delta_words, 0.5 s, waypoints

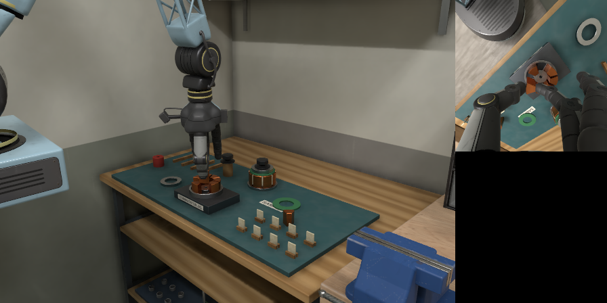R -71 376 996, 0 100 4, 5 -4 100, 15, tips 0 -21 176, 30 96 176, 0 17 178, -30 98 176. Camera 497, -1 32 95, 100 3 0

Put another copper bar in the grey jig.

R left 1 down 19 close 14t500509497i500500500m500486494r500501499
